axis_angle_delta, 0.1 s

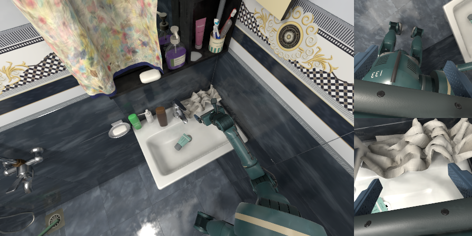R 283 -668 900, 46 -57 -68, -70 -71 12, 110. L 287 -33 1409, 0 0 -100, 0 -100 0, 110. Camera 270 -202 1672, 17 -44 -88, -95 -30 -3

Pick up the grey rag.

right position: 2.4 -3.5 -0.9; rotation: 0.79 0.04 -0.61 9.1
left position: 0.0 0.0 0.0
